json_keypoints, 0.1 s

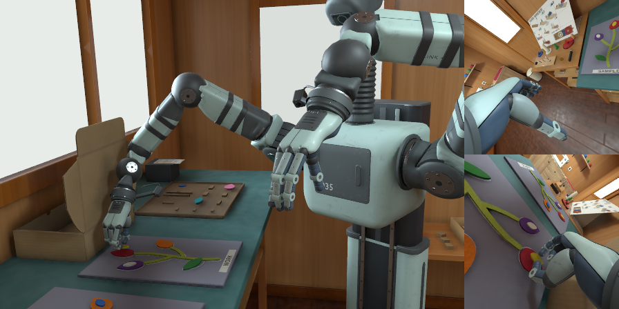R 481 -411 25, 2 0 -100, 83 56 1, 5, tips 14 25 91, 16 50 92, 5 37 57, -8 35 51. L 504 165 291, 0 0 -100, -100 0 0, 81, tips 13 10 103, 18 -89 104, 3 -89 105, -11 -90 102. Base. Camera 971 526 475, -67 -71 -21, -72 69 -3
{"right": {"points": [478.8, -411.3, 145.4, 470.5, -418.6, 25.2, 491.5, -404.3, 25.6], "thumb": [14.3, 25.4, 90.6], "index": [15.5, 49.8, 91.7], "middle": [5.2, 37.1, 57.2], "ring": [-8.3, 34.8, 51.1]}, "left": {"points": [503.5, 165.0, 411.5, 453.2, 165.1, 291.5, 553.8, 165.1, 291.5], "thumb": [12.6, 10.3, 103.3], "index": [17.7, -89.0, 104.3], "middle": [3.4, -89.5, 105.3], "ring": [-10.6, -90.1, 102.1]}, "base": [0.0, 0.0, 0.000]}

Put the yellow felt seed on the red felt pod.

{"right": {"points": [479.6, -412.9, 136.7, 474.0, -417.7, 16.5, 490.9, -407.0, 16.9], "thumb": [14.2, 27.5, 89.3], "index": [16.0, 46.9, 90.2], "ring": [-8.3, 34.8, 51.0]}, "left": {"points": [503.6, 164.7, 411.3, 453.4, 164.8, 291.3, 554.0, 164.8, 291.4]}, "base": [0.1, 0.1, 0.001]}
